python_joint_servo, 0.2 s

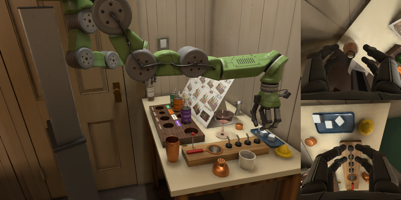R joints 25 24 51 15 35 -109 124, 578 -426 113, 0 0 -100, -39 -92 0, 20, tips 18 -18 147, 18 18 146, -18 18 146, -18 -18 147. L joints 22 -17 82 39 143 115 -133, 515 368 151, 16 5 -99, 29 -96 0, 59, tips 19 37 146, 18 -37 146, -18 -38 146, -18 38 146. Torso joints 828. Base. Camera -155 -800 529, 46 81 -36, 85 -52 -7
right.servo_j([0.430, 0.420, 0.888, 0.263, 0.611, -1.908, 2.157])
right.gripper.move(0.020)
right.move_thumb(0.018, -0.018, 0.147)
right.move_index(0.018, 0.018, 0.146)
right.move_middle(-0.018, 0.018, 0.146)
right.move_ring(-0.018, -0.018, 0.147)
left.servo_j([0.385, -0.304, 1.435, 0.674, 2.497, 1.999, -2.318])
left.gripper.move(0.059)
left.move_thumb(0.019, 0.037, 0.146)
left.move_index(0.018, -0.037, 0.146)
left.move_middle(-0.018, -0.038, 0.146)
left.move_ring(-0.018, 0.038, 0.146)
torso.move(0.828)
base.move(0.000, 0.000, 0.000)

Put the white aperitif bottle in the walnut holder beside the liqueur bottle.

right.move_thumb(0.018, -0.018, 0.146)
right.move_ring(-0.018, -0.019, 0.147)
left.servo_j([0.386, -0.298, 1.362, 0.687, 2.539, 1.919, -2.279])
left.move_thumb(0.019, 0.038, 0.146)
